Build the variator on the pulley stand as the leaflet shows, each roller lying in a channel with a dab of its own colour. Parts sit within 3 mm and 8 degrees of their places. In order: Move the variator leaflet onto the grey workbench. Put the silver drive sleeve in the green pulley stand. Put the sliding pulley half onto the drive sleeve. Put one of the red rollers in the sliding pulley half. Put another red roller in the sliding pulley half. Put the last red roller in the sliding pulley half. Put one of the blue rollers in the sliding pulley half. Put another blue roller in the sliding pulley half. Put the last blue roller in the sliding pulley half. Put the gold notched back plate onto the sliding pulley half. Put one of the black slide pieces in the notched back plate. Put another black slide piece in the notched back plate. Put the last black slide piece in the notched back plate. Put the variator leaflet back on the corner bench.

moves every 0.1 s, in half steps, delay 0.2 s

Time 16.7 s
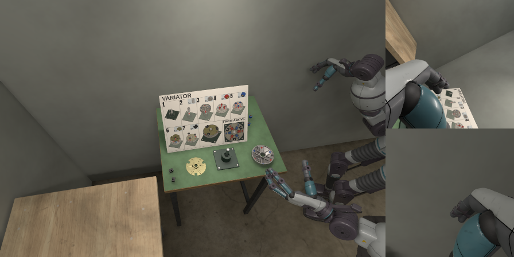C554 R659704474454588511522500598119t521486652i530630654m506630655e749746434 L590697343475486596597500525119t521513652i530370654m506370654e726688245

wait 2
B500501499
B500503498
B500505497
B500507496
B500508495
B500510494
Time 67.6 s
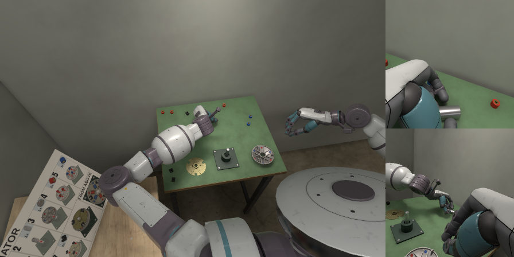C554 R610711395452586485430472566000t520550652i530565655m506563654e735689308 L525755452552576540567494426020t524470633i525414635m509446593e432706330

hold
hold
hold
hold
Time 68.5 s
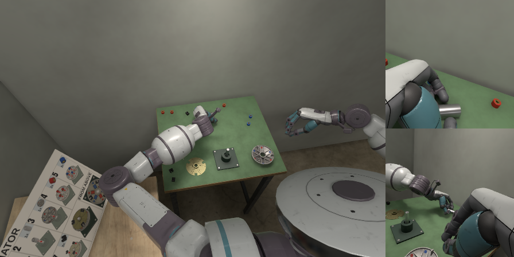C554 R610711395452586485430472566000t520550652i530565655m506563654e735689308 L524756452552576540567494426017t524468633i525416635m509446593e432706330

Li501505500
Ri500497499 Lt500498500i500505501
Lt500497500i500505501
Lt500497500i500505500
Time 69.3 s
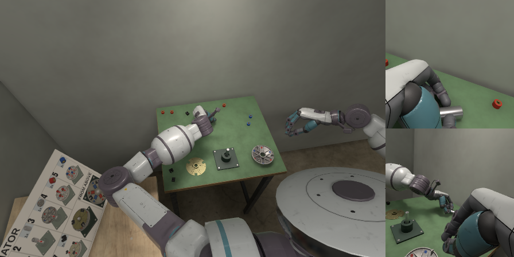C554 R610711395452586485430472566000t521551653i530565655m506563654e735689308 L524756452552576540567494426007t524463634i526426637m509446593e432706330

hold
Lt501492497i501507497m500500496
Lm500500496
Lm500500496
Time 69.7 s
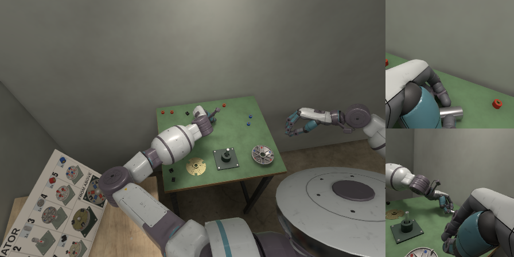C554 R610711395452586485430472566000t521551653i530565655m506563654e735689308 L524756452552576540567494426007t524464634i527426636m509446589e432706330

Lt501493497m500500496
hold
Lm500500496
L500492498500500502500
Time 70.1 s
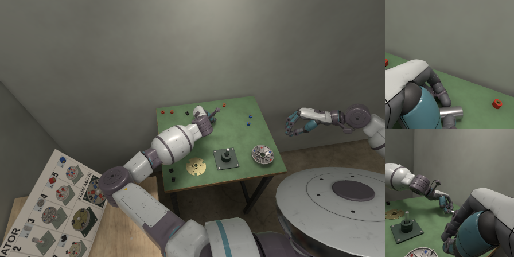C554 R610711395452586485430472566000t521551653i530565655m506563654e735689308 L524756452552576540567494426007t524464634i527426636m509446585e432706330

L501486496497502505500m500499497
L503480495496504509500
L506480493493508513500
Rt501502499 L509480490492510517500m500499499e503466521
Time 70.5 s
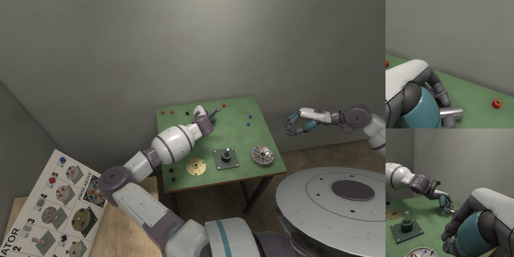C554 R610711395452586485430472566000t521551653i530565655m506563654e735689308 L524755452551577540566494425007t524464634i527426636m509446581e432705330

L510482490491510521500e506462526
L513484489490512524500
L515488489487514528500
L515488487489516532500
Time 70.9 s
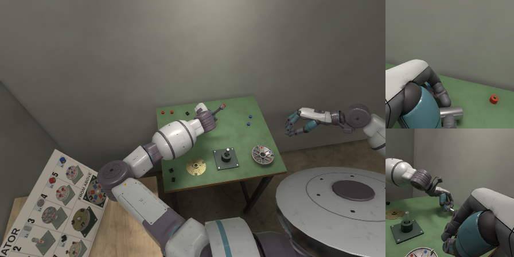C554 R610711395452586485430472566000t521551653i530565655m506563654e735689308 L525751450544584533562498422008t524464634i527426636m509444579e432700334

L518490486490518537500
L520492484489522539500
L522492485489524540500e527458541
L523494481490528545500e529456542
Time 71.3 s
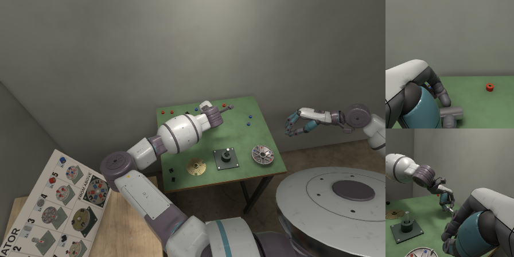C554 R610711395452586485430472566000t521550653i530565655m506563654e735689308 L527750447528593522553504415008t524464634i527426636m509444579e436694340

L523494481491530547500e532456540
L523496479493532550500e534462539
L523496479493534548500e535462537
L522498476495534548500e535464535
